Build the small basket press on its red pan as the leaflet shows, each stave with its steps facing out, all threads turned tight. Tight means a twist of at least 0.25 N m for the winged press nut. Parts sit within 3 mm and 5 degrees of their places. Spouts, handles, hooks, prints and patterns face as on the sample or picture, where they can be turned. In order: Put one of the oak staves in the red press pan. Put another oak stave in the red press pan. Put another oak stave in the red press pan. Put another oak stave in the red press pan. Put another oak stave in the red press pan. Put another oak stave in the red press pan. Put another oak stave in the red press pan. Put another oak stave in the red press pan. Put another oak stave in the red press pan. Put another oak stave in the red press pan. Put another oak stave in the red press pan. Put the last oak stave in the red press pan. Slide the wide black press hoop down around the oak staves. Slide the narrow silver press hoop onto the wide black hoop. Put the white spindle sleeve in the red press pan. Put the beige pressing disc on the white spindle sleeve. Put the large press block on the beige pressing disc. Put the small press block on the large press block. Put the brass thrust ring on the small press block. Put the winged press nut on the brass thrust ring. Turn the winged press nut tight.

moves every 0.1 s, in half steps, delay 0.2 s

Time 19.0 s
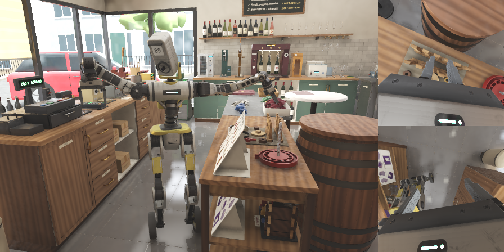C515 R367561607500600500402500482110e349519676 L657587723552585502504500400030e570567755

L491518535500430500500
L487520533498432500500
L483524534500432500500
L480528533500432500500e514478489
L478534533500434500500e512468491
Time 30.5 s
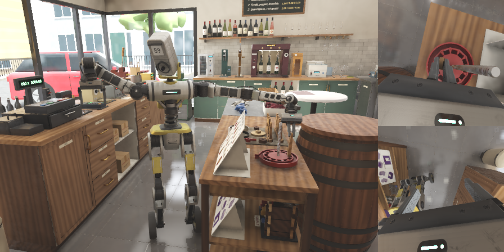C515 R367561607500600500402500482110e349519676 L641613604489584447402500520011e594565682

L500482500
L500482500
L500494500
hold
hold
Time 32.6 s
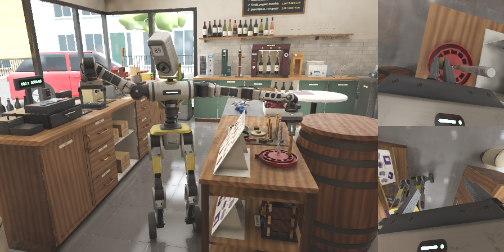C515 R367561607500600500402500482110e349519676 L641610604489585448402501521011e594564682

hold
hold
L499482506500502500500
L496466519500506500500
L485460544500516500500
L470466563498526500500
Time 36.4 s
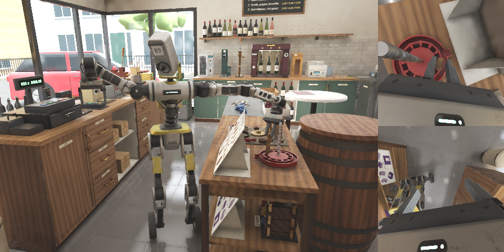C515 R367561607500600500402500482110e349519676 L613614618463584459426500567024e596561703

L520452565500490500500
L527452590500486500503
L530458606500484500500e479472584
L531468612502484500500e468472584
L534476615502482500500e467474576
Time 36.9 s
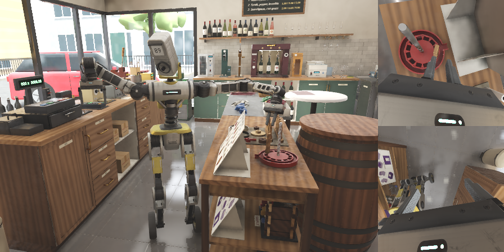C515 R367561607500600500402500482110e349519676 L617601632467584456421500561027e595554716

L535484617502482500500
L535490617500482500500
L535500617502482500503
L535506617502482502500
L535514617502482502500
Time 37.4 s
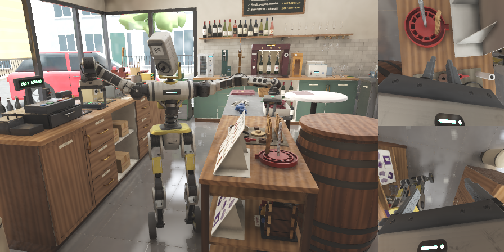C515 R367561607500600500402500482110e349519676 L627595664476584452411501546027e585547737

L535522617502482500500e474510534
L534532613502482500500
L533540610502484500500
L528546596502486500500
L522546577502488500500
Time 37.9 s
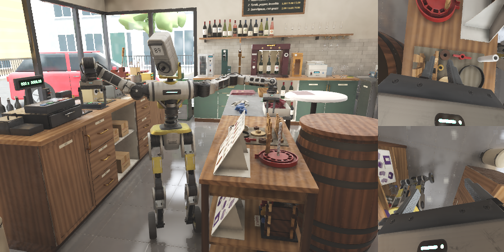C515 R367561607500600500402500482110e349519676 L637600696484585449405500530030e578548747

L517546552502492500500
L509548525
L503546505
L500538500
L500526500
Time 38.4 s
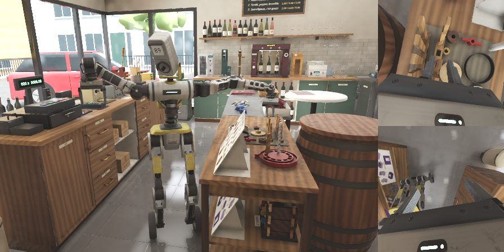C515 R367561607500600500402500482110e349519676 L643613714489585449402500521030e579554748

L500512500
hold
hold
hold
hold
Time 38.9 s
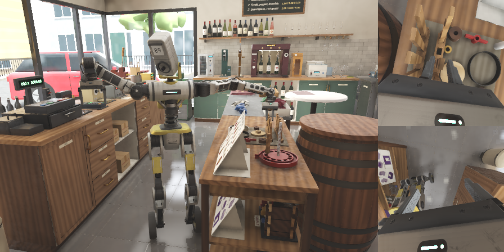C515 R367561607500600500402500482110e349519676 L643619714489585449402500521030e579556747

L500500500500498500470
hold
hold
hold
L500488500
L500470500
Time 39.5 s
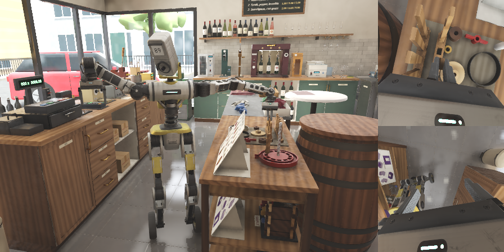C515 R367561607500600500402500482110e349519676 L643619714489585449402500520011e579556747

L495456495
L487446486
L473444469
L453448442
L441454414e466470525
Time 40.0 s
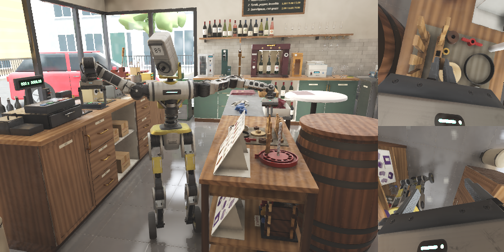C515 R367561607500600500402500482110e349519676 L642610713489585449402500520011e577551749

L438460397
L441466386
L450474380
L461480373498502500500
L473484369
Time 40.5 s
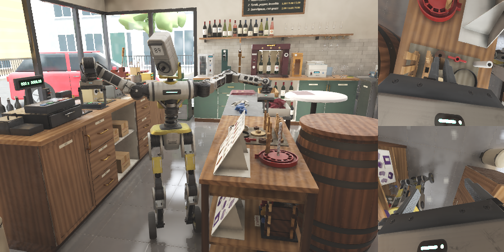C515 R367561607500600500402500482110e349519676 L627598689490586449402500520011e571542753

L486488366
L499492367
L514496368e564530415
L526502370
L539506371
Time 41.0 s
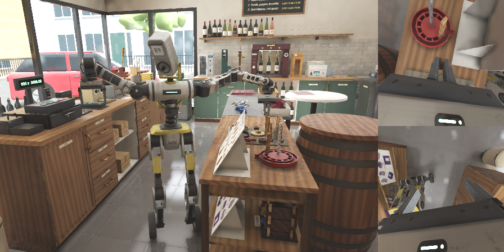C515 R367561607500600500402500482110e349519676 L620594654489585449402500521011e583540739

L550512375
L556520386
L561526401
L560532416
L550540436
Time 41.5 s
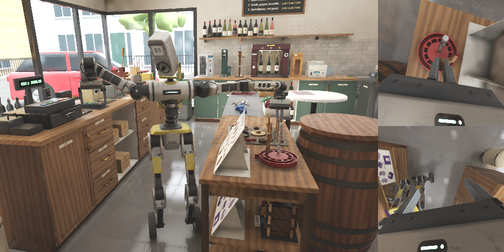C515 R367561607500600500402500482110e349519676 L630596619488585449402499521011e596557706

L537544460
L521544483
L510536498
L503520504
hold
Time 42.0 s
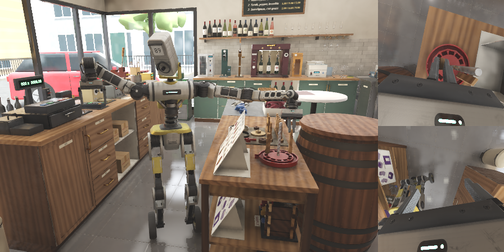C515 R367561607500600500402500482110e349519676 L640607603488585449402499521011e593567680

hold
hold
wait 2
L502506500
L504514501
L502518502502500500500
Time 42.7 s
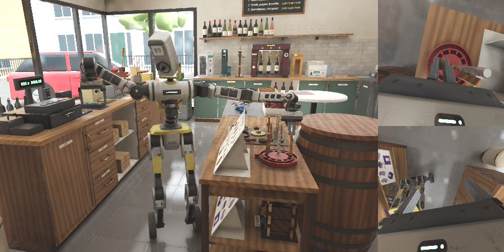C515 R367561607500600500402500482110e349519676 L641610604489585449402500521011e593567680

L500520500
L500520500
L500520500
L500512500
hold
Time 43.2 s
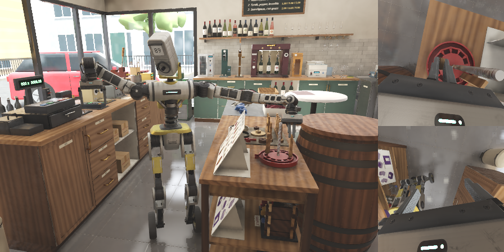C515 R367561607500600500402500482110e349519676 L641615604489586450402500521011e593569679

hold
L500500500500500500513
hold
hold
hold
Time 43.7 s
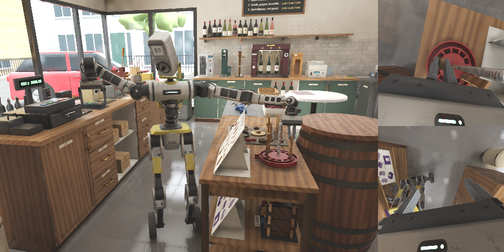C515 R367561607500600500402500482110e349519676 L641616604489586449402500521024e593569679

L500488502
L500468502
L502452508
L501444522
L500446549
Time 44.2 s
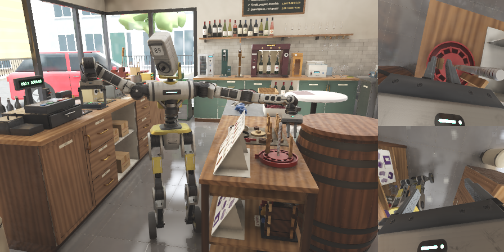C515 R367561607500600500402500482110e349519676 L641613604489586449402500521024e593568680

L503452583
L502460608500500500503
L501468620
L500478627
L502484628e474432603
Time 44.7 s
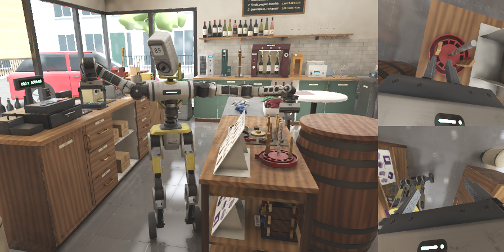C515 R367561607500600500402500482110e349519676 L642599621490586450402500521027e596562699

L503490630
L503494630
L503498632500500502503
L501502631
L503504630
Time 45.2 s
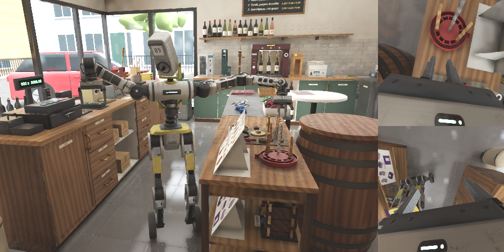C515 R367561607500600500402500482110e349519676 L643595656490586449402500521027e590545726

L503508630
L502512628500500500500
L502516628
L502524626
L503532624
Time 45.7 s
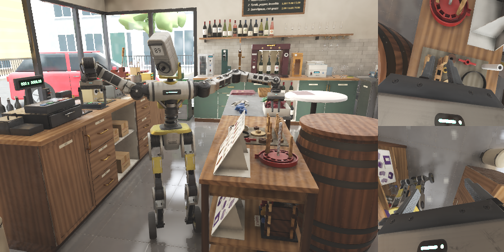C515 R367561607500600500402500482110e349519676 L644597692489585449402500520030e582541741

L502540608
L501548582
L500552551
L501552522
L501548506
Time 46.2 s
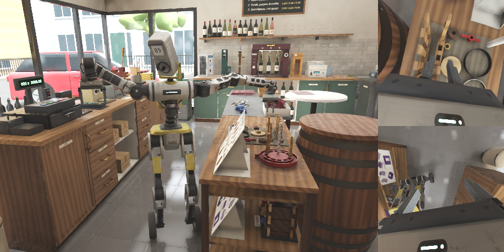C515 R367561607500600500402500482110e349519676 L645606723489585448402500520030e580549745

L502542500
L502530500
hold
hold
hold
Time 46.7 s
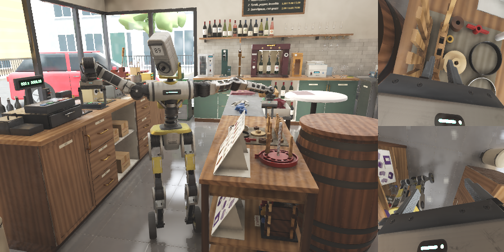C515 R367561607500600500402500482110e349519676 L646618726489585449402500521030e582556743

L500500500
hold
hold
L500500500500500500470
hold
hold
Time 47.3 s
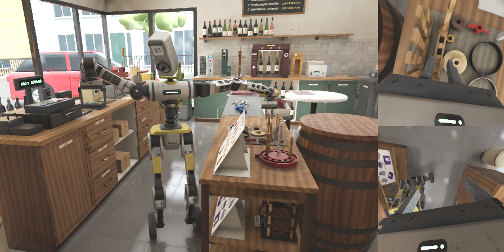C515 R367561607500600500402500482110e349519676 L646619726489585449402500520030e582556743

hold
L500490500
L500472500
L499458496
L500448488
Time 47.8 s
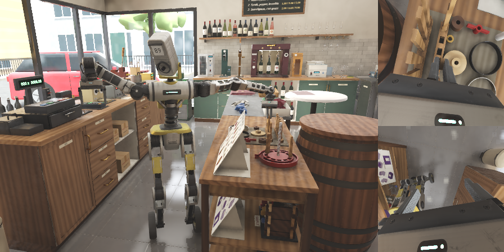C515 R367561607500600500402500482110e349519676 L646617726489585449402500520011e582555743

L501448467
L501452436e495472503
L503462407
L503470387
L503480375
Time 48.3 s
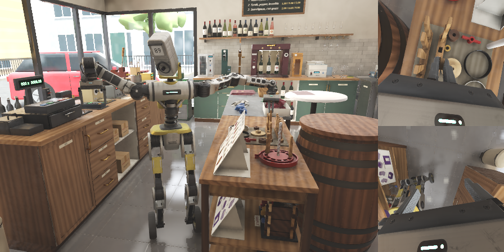C515 R367561607500600500402500482110e349519676 L646604716489586449402500520011e580547744

L504486372
L504492372498496500500
L504496372498488500500
L505498374500478498500
L505500374500474498500
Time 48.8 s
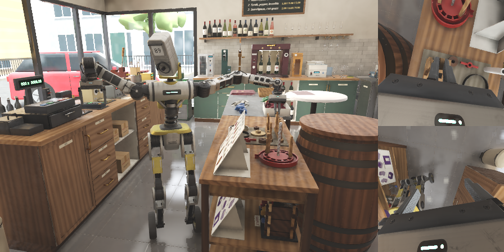C515 R367561607500600500402500482110e349519676 L646600681490585449402499518011e585543737

L505502376498472500500
L505506376498470500500e525516452
L505508376500468500500e525526446
L503510377500468500500e528540437
L502514381500472500500e523552432
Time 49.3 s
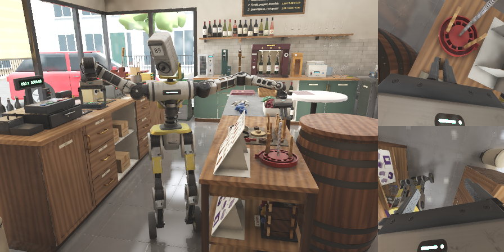C515 R367561607500600500402500482110e349519676 L646600647503585448400500493011e591544725

L501514385498476498500
L496520401500480500500
L488520425500486500500
L484524452
L481526477
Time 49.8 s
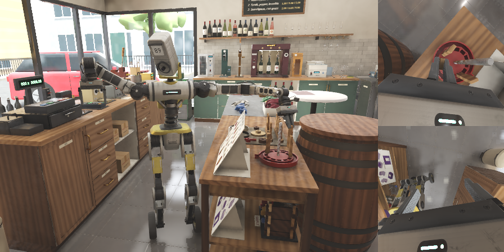C515 R367561607500600500402500482110e349519676 L645605617514586450404499471011e596559705

L484522493
L492510500
hold
hold
hold
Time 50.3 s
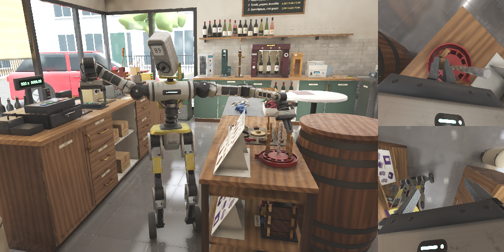C515 R367561607500600500402500482110e349519676 L641610612516585450405500469011e596563701

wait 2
L500506502
L500514502
L500520502500498500500
L500520500
L498520500
L500520500
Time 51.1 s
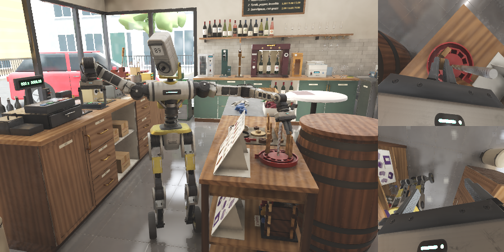C515 R367561607500600500402500482110e349519676 L642612612516585450405500469011e596563702

L500512500
hold
hold
L500502500500500500513
hold
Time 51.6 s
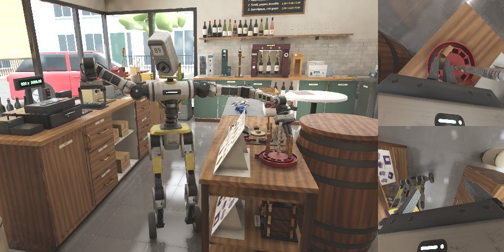C515 R367561607500600500402500482110e349519676 L641616612516585450405500469011e596564702

hold
hold
L500488500
L500468500
L502452508500502500500
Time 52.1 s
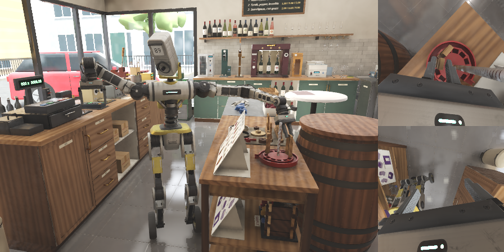C515 R367561607500600500402500482110e349519676 L641616612516585450405500469024e596564702

L505446523500506500500
L508446549500510500503
L512444577500516500500
L516450599500520500504e485438566
L519460610500522500500e481450565
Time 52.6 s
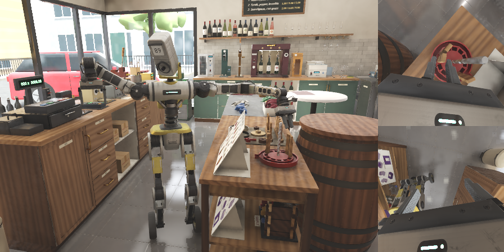C515 R367561607500600500402500482110e349519676 L643603620514585450403500474027e596558707

L520474616500524500500e479458557
L519488619500526502500e478470550
L519502619500526502500e483486538
L519514619500526500500e488498531
L518530617500524500503
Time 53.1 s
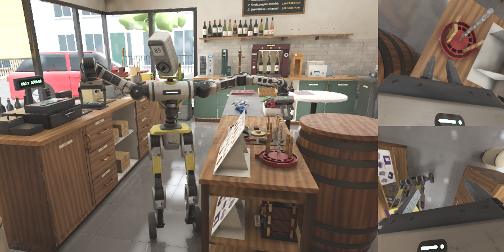C515 R367561607500600500402500482110e349519676 L649595651502585448400500496028e591545723

L517544613500524500500
L516552599502522500500
L514556577502518500500
L509554551502512500500
L503552524
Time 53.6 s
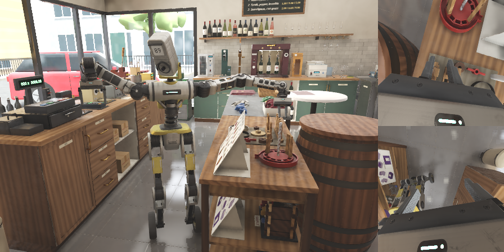C515 R367561607500600500402500482110e349519676 L654605681491585448401500517031e590547728

L501546506
L502540500
L500528500
L500512500
hold
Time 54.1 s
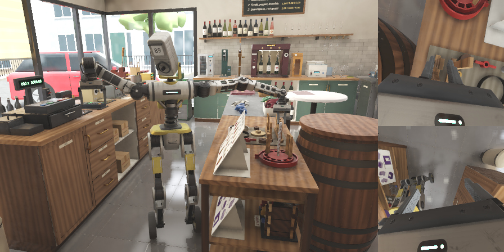C515 R367561607500600500402500482110e349519676 L655618686489585449402500521031e592553724

hold
hold
hold
L500500500500500500469
hold
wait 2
